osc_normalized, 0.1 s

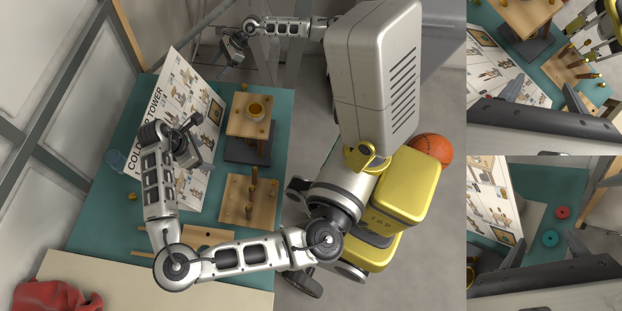R 627 -220 130, 43 54 -72, 78 -62 0, 74. L 414 144 227, -25 -39 -89, -84 55 0, 76. Base. Camera 112 405 971, 28 -36 -89, -85 -53 -5

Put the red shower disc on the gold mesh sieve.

[0.137, 0.051, -0.039, 0.034, -0.040, -0.101, -0.35, 0.000, 0.000, 0.000, 0.000, 0.000, 0.000, -0.38, 0.000, 0.000, 0.000]
